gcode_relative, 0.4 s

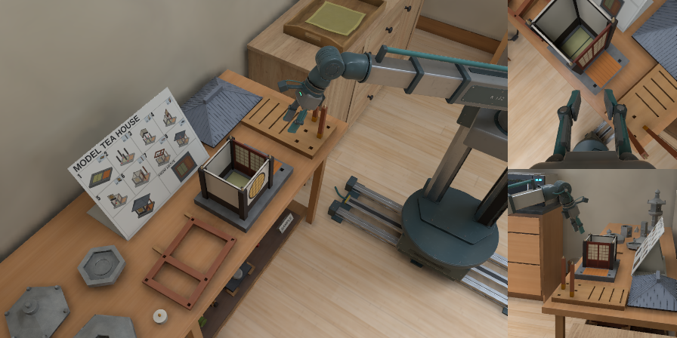R 547 -600 261, 32 -28 -90, -68 -73 -1, 40. Base. Camera 1373 -176 1182, -52 -35 -78, -56 83 0

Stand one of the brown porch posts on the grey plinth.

G91 G1 X-68.8 Y5.2 Z-5.4 A0.2 B0.5 C-16.0 S40.0
